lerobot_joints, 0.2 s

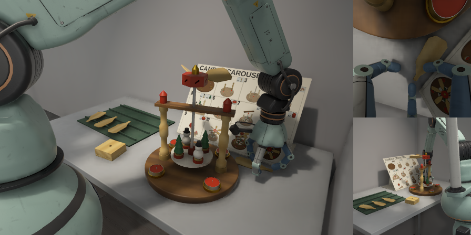R joints 35 48 92 8 34 -37, 422 -319 15, 0 0 -100, 100 -8 0, 50, tips 0 -33 134, 29 16 134, -29 16 134. Torso joints 279. Base. Camera -150 -400 399, 77 50 -40, 55 -84 1
{"j1.pos": 35.3, "j2.pos": 47.9, "j3.pos": 92.4, "j4.pos": 8.2, "j5.pos": 33.7, "j6.pos": -37.1, "grip.pos": 35, "thumb_x.pos": 0.0, "thumb_y.pos": -33.1, "thumb_z.pos": 134.1, "index_x.pos": 28.5, "index_y.pos": 16.3, "index_z.pos": 134.0, "middle_x.pos": -28.7, "middle_y.pos": 16.4, "middle_z.pos": 134.5, "t1.pos": 279.2, "forward.pos": 0.0, "left.pos": 0.0, "turn_left.pos": 0.0}

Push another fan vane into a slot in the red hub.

{"j1.pos": 35.1, "j2.pos": 49.1, "j3.pos": 92.2, "j4.pos": 8.5, "j5.pos": 32.6, "j6.pos": -37.2, "grip.pos": 35, "thumb_x.pos": 0.0, "thumb_y.pos": -33.0, "thumb_z.pos": 134.3, "index_x.pos": 28.7, "index_y.pos": 16.2, "index_z.pos": 133.9, "middle_x.pos": -28.7, "middle_y.pos": 16.5, "middle_z.pos": 133.8, "t1.pos": 279.2, "forward.pos": 0.1, "left.pos": 0.0, "turn_left.pos": 0.0}
